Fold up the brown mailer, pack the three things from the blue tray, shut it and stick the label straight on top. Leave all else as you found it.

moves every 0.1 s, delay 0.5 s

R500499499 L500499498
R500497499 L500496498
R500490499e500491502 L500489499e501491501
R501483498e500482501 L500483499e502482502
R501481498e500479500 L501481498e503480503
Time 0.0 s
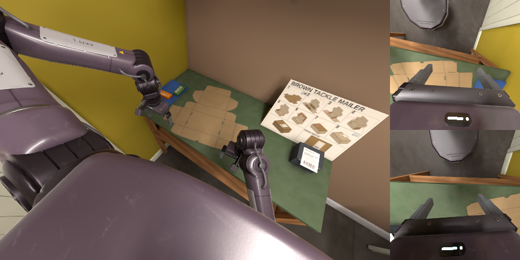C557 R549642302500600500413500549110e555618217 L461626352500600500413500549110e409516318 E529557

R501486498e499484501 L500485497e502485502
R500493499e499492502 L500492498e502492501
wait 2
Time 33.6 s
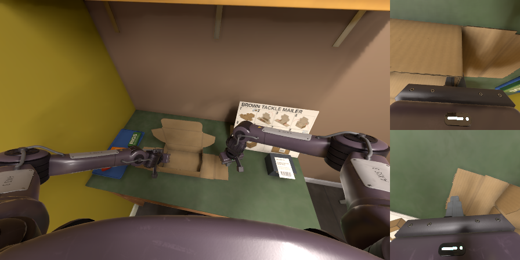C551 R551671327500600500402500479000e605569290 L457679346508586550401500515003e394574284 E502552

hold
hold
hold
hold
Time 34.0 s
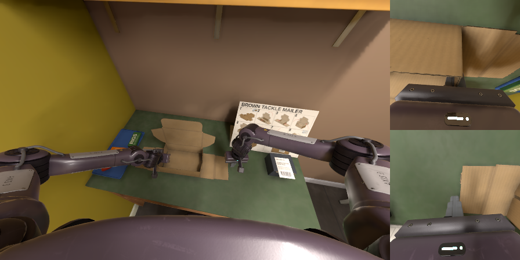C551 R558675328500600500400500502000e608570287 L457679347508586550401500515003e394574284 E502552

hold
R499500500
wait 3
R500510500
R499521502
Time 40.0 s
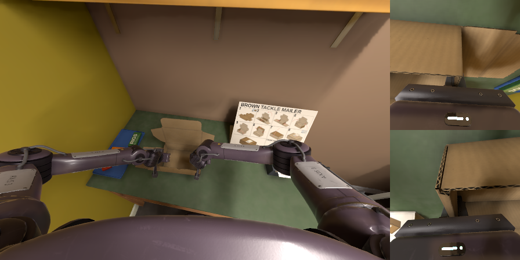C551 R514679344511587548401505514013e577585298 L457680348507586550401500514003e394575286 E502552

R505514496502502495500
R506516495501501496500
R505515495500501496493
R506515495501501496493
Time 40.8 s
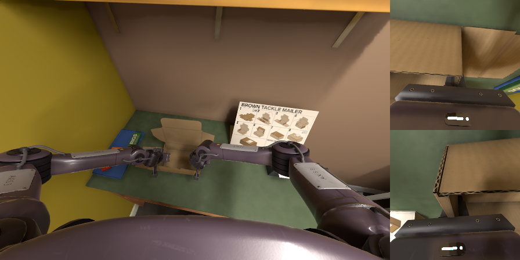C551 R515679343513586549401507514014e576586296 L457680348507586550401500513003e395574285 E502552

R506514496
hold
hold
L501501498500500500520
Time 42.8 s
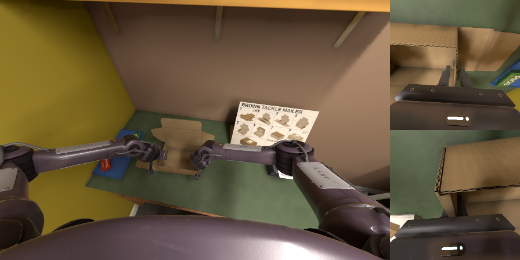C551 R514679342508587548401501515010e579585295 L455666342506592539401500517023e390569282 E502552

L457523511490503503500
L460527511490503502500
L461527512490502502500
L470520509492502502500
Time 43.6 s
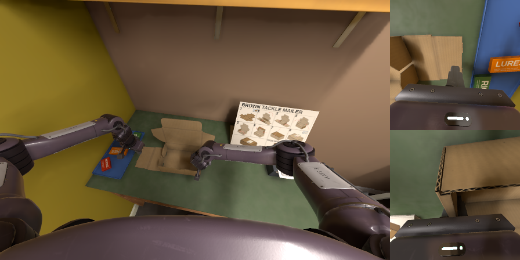C551 R514679342508587548401501515010e580585295 L419672348502600505403501526000e390563284 E502552

hold
hold
L500510501
L500520502500499500500
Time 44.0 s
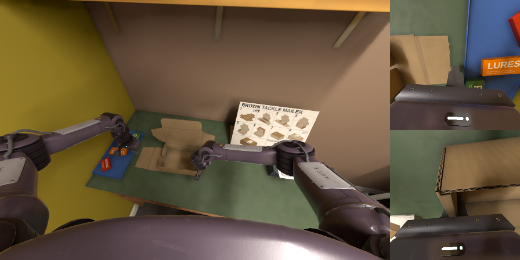C551 R514679342508587548401501515010e580585295 L413676350500600499404500527000e395566289 E502552

L501519501
L502511500
L507505498
L511502497502500500500e502500502
L511501497508501497500
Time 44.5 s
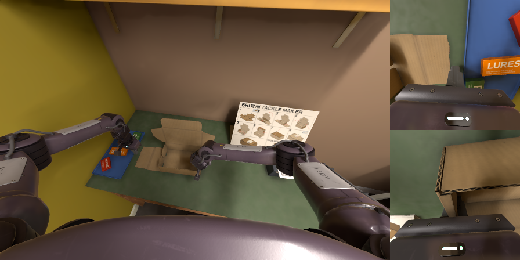C551 R514679342508587548401501515010e579585295 L413678350500600500404500527000e396567290 E502552

L508499497514501495500
L508498497517501494500
L508498498517499495500
L508497498511493496500
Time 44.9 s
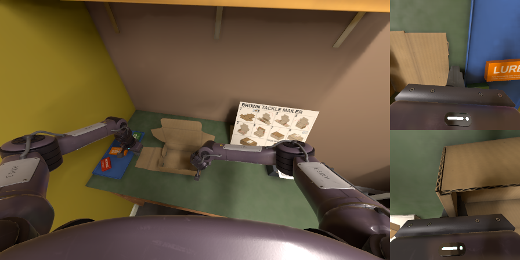C551 R514679342508587548401501515010e579585295 L413683351500600500403500526000e399570292 E502552

L508495498504487497500
L508486499501488498500
L511477499500493498500
L523472497499498492500
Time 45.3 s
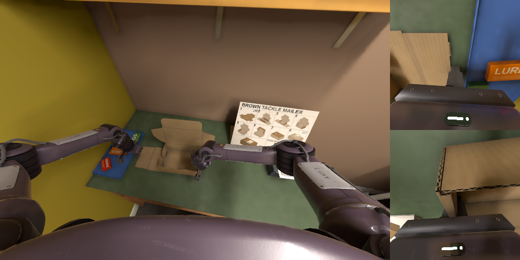C551 R515679342508587548401501515010e580585295 L414683351504598518403499526000e390568282 E502552

L535471495498501485500
L537475494498503481500
L532485495498504481500e497495497
L520501497498504481500
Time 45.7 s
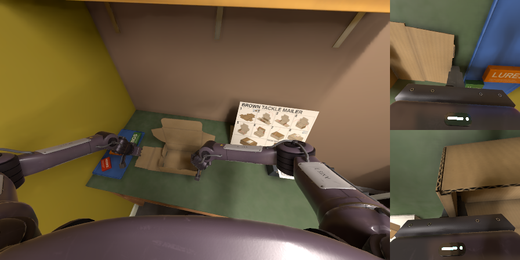C551 R515679342508587548401501515010e580585295 L415680351502596529401499511000e386567277 E502552

L513514498499503482500
L507524498499502485500
L504527498499501489500
L503522498499500493500
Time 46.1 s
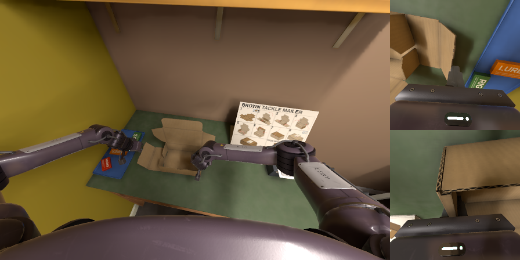C551 R515679342508587548401501515010e580585296 L423669350515595528401513509000e383563274 E502552

L504512499500500497540
L504492500500500499540
L506474499500500500540
L512465498501500503540
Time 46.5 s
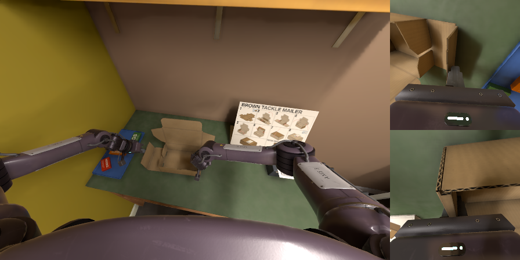C551 R515679342508587548401501515009e580585296 L430673349543587523410541513000e384566274 E502552

L522466496501500506528
L533472495501500510500
L539480495502500512500e504495511
L538489498505499513500e508499516
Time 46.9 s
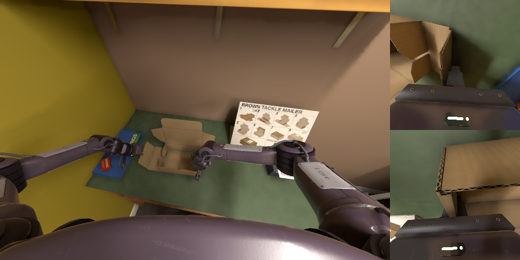C551 R515679342508587548401501515009e580585295 L432678348549584522413547513000e386570275 E502552

L535496502507498513500
L533505502508498514500
L534511503509499513500
L525519504509500512500
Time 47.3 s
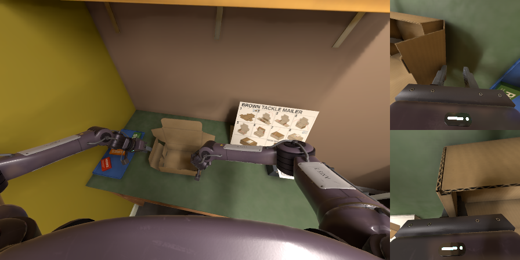C551 R515679342508587548401501515009e580585296 L438665348543587523410541514040e383564273 E502552

L509526507509499511479
L499528508509499510500
L492528507508500509500
L489523505505500505500
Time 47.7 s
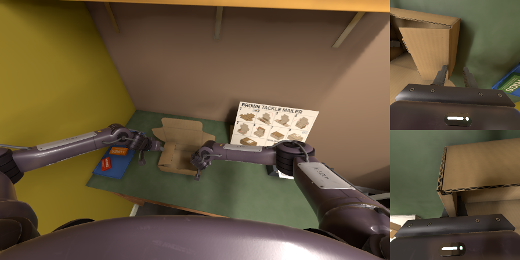C551 R515679342509587548401501516010e580585296 L455662348522592533403518514039e387566281 E502552

L489516502502500502482
L489514501501499503500
L489515501501499506500
hold
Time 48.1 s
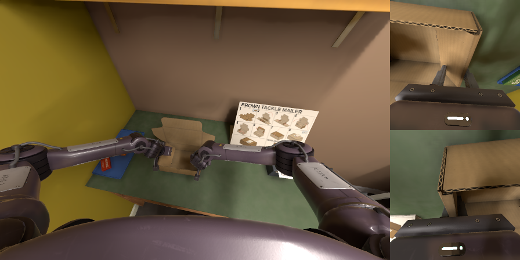C551 R514679342509587548401501516009e579585296 L461670350508589544401502515041e395573286 E502552

L490517500500498506500e508505506
L490521500
L490525500500498505490
L489528500499499505500
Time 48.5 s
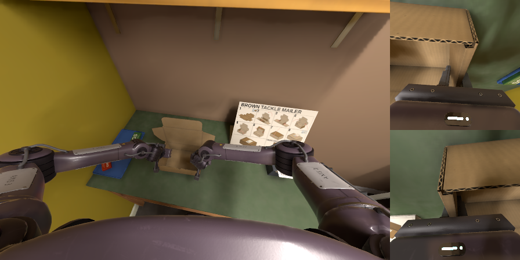C551 R514679343508587548401501516009e578585297 L459675353505586550401497516021e395575287 E502552

L490525499499499505490
L491519499499498505493
L491519499
hold
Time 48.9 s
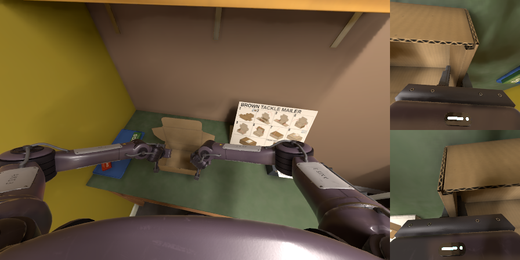C551 R514679343508587548401501516009e578585297 L458676353504586551401495516021e396575288 E502552

hold
hold
hold
hold
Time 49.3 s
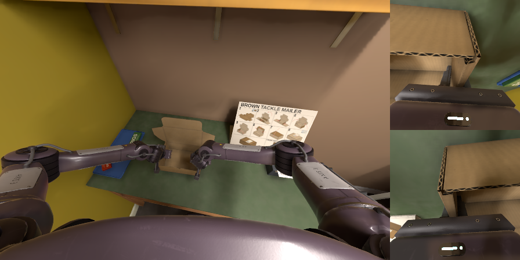C551 R514679344508587548401501516009e578585297 L458679354504586551401495515017e397576288 E502552

L494510502500500505500
L496502504
L497500505
L497499504500500504500
L498499501500500503506
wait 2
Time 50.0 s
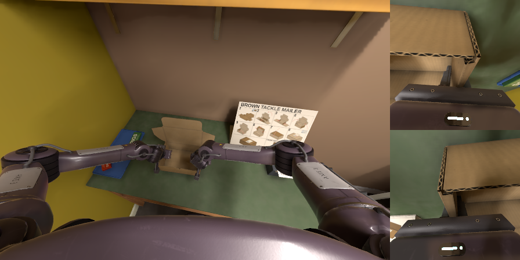C551 R514679343508587548401501516009e578585297 L458679353504586551401495516017e397576288 E502552

hold
hold
hold
L499502503
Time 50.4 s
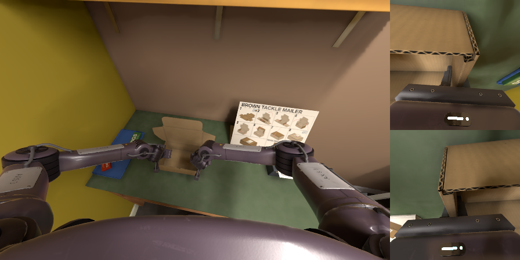C551 R514679342509587548401501517009e579585295 L458678353502587550402493516015e397576287 E502552

L499504505501501501500
L498507505
L498512503
L497515503
L497518503
hold
L496517503501500502500
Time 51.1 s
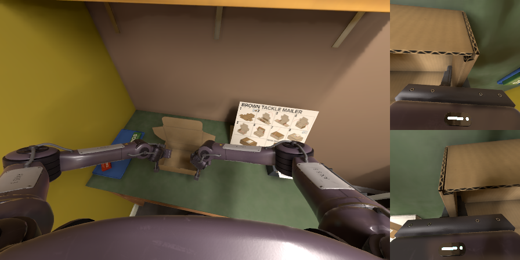C551 R514679342509587548401501517009e579585296 L458678354502587550402493517015e398576288 E502552

hold
hold
L498518503
L499520502e509506505
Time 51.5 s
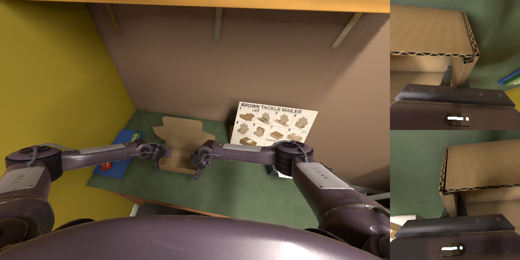C551 R514679344509587548401501517009e578585297 L458679355503587550402493517015e398577289 E502552

hold
hold
L498508501502500501490
L498499500502500500500
L498496500502500500500
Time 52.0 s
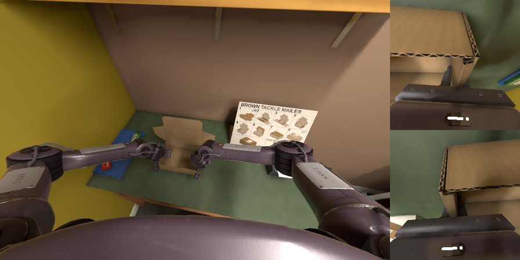C551 R514679344509587548401501517009e578585297 L457679355502587549402493518015e398577289 E502552

L499497500502500500500
hold
L499500500502500502497
hold
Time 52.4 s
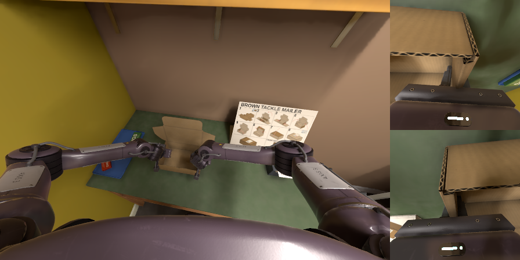C551 R514679343509587548401501517009e578585297 L457679355502587549402493518015e398576289 E502552

hold
hold
hold
hold
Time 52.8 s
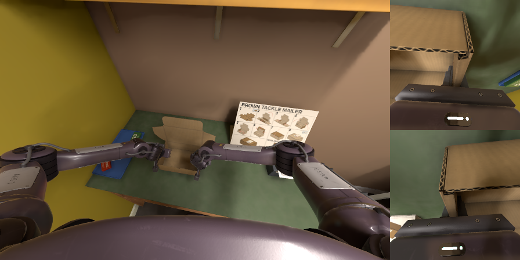C551 R514679342509587548401501516009e579585296 L458678353505587548402496518010e397575287 E502552

hold
L499504501
L499508501502499501504
L499510500
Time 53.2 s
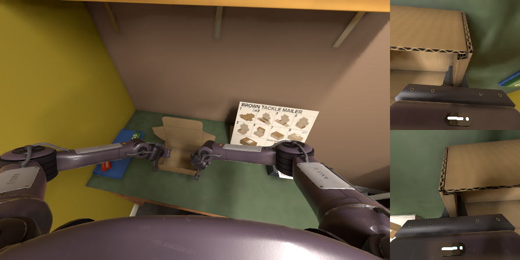C551 R514679342509587548401501516009e579585295 L458678353506587548402496518010e397575287 E502552

L499513500
L499514500
L498515500
L499516500502499501497
hold
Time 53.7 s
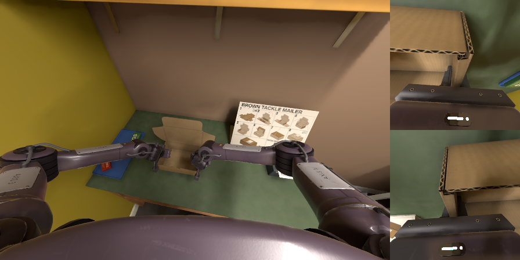C551 R514679342509587548401501516009e579585296 L458679353506587548402496518014e397576287 E502552

L499515500502500500500
hold
hold
hold
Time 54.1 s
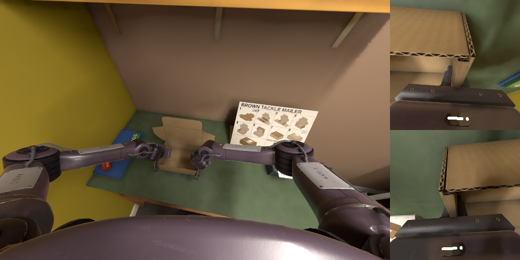C551 R514679343509587548401501516009e578585297 L457680354505587548402495518014e397576288 E502552

hold
R500504498503499499521 L499508501503499500518
R501503499503499499531 L499503501503499500528
R502501504502500498500 L501500503503500498500
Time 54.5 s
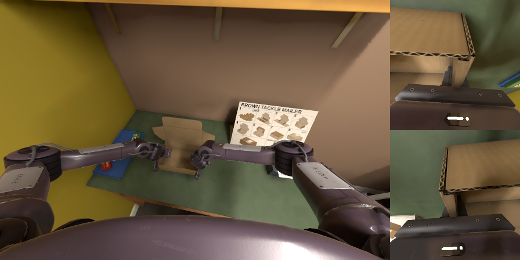C551 R514679343509587548401501516009e578585297 L457680354504588547402495518012e398576289 E502552

R503495507502501497500 L503495504503500497500
R502482500 L502483496503500497500e491490496
R499470488502501500500e511506491 L500470486e483483492
R498464480502500501500e514516482 L498464480501500499500
R500464479501499501496e512520479 L495464480
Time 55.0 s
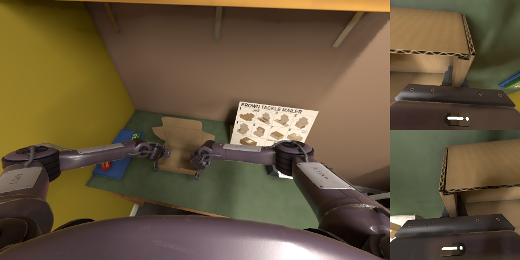C551 R514679343509587548401501516009e579585296 L457679353505588547402496518012e397576287 E502552

R504467482499492500500e513510486 L484469485497499500500
R509472484498485498500e519496494 L469476493494499501536
R515478486497483497500 L457488502493499502500
R520483487497482497500 L451497509493498502500
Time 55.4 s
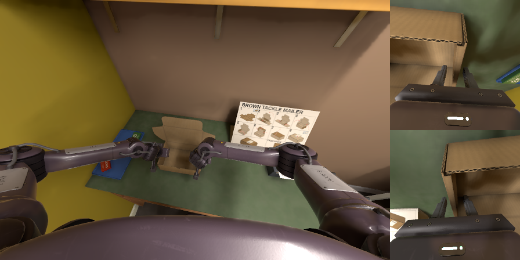C552 R514672340511587549402502518040e581586292 L458672350508587549402499518040e393572283 E502552

R526487486496482498500 L450501511493498502500
R530490486496482498500 L451502513494498501500
R530492486497482498500 L453505519494498501500
R530492487497482498500 L456509525493499502500
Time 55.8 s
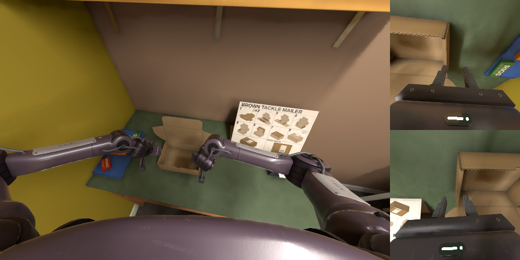C551 R516656333504587549400503502036e588591287 L447658346507589544401500517040e385564278 E502552

R530492488497482498500 L462512531493499502500e518505529
R528493489497483498500 L466514536494498502500
R518496493498490498500 L469514535494498502500
L471514530494498502500
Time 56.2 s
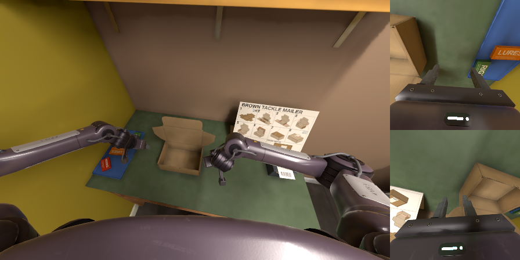C551 R528651327494590544404506474036e604582282 L425659352504594535401499514076e382559273 E502552

R500500498500500500500 L480508520
R500500498 L490502508
R501500498500500500500 L496499500500500501500
Le506498507
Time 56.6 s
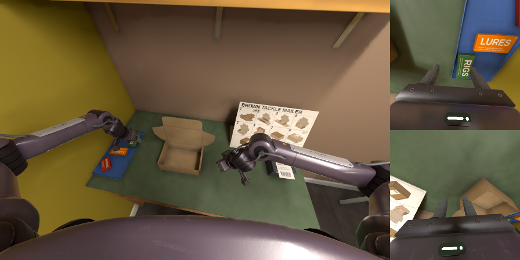C551 R540648322487592537413508451036e619573272 L408665367501597525401498512076e388562283 E502552

hold
hold
hold
R500499499
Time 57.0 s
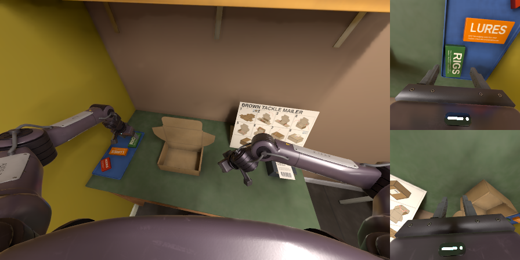C552 R540648321487592537414508450036e620572270 L401668374500598521401497511076e398565292 E502552

hold
L501498497
hold
hold
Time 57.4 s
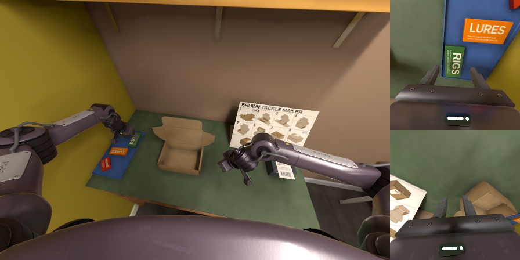C551 R540648322487592537414508450036e620572271 L401668374500598521401497511076e398564294 E502552

hold
L502510498500499500497
L502520496500499500496
L502523496
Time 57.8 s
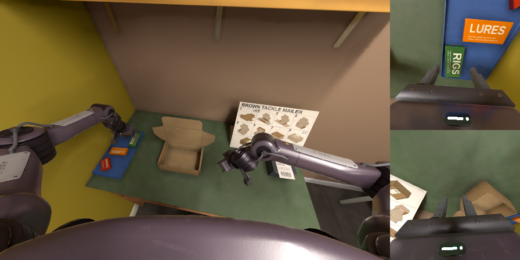C551 R540648321487592537414508450036e620572270 L401668374499598521401497511076e398564293 E502552

L501520498
L501514498
L501508499500500500497
hold
L501501498501500501497
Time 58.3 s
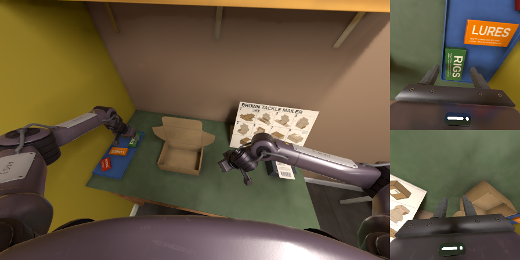C551 R540648322487592537414508450036e620572271 L401673373499598520401497510076e400567294 E502552

hold
L500501498500500500497
hold
L499501498500500501497
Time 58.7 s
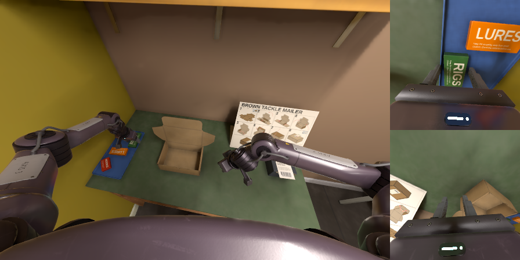C551 R540648321487592537414508450036e620572271 L401680373500598520401497510069e404571295 E502552

hold
L499500498500500501497
hold
L499500498500500501497
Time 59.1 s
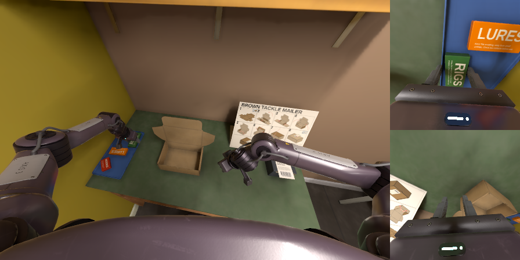C551 R540648322487592537414508450036e620572271 L401680374500598521401498510063e404571295 E502552

hold
L499501498500500501497
hold
L499500498
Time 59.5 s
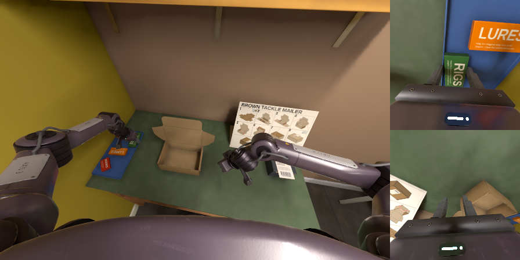C551 R540648322487592537414508450036e620572271 L401680374500598521401497510057e404571295 E502552

L499495498500500500496
L499487498500500500508
L500475498
L500468498500500500508
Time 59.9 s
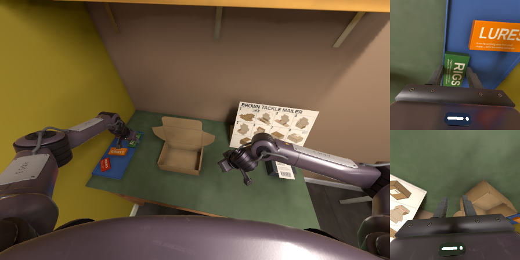C551 R540648322487592537414508450036e620572271 L401680374499598521401497510055e404571295 E502552

L501477498
L502491498
hold
L500499500500500500508
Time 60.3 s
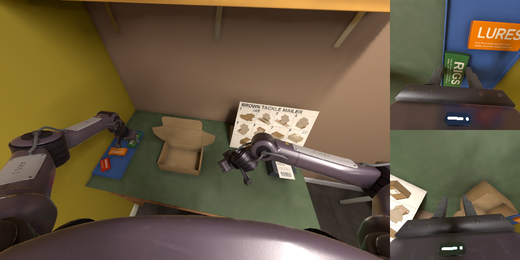C551 R540648321487592537414508450036e620572270 L401677373499598521401497511053e402569294 E502552

hold
L501499498
hold
hold
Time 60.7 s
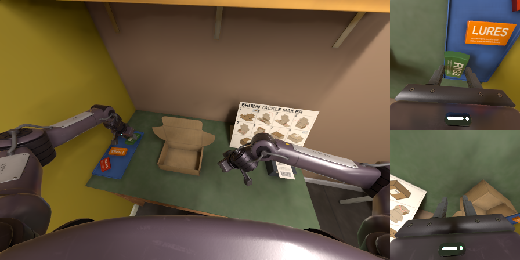C551 R540648322487592537414508450036e620572271 L401669373499598521401497511052e398565293 E502552

hold
L497508497
L493517496
L492520496
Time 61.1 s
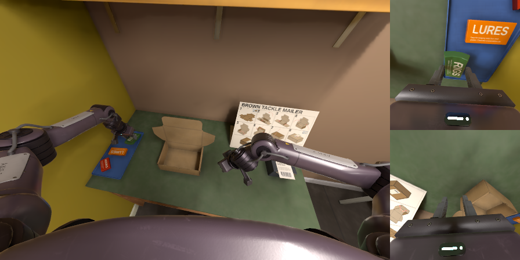C551 R540648321487592537414508450036e620572270 L401669373499598521401497511051e398565292 E502552

L493519496
L496514496500500500497
L499509497500500500514
L499509497500500501500
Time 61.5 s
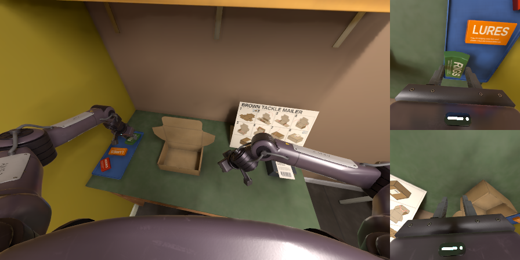C551 R540648322487592537414508450036e620572271 L401670373499598521401497511051e398566293 E502552

hold
hold
hold
hold
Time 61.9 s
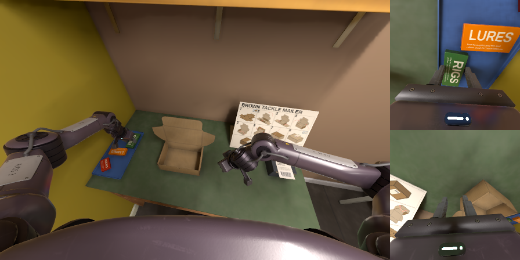C551 R540648322487592537414508450036e620572271 L398678373500598521401498511050e401570294 E502552

hold
hold
hold
hold
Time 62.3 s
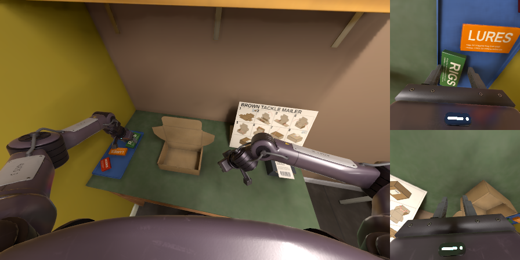C551 R540648322487592537414508450036e619572272 L397678373501598521401499511064e401571295 E502552

hold
hold
L500489500500505501500
L500479501500510501500
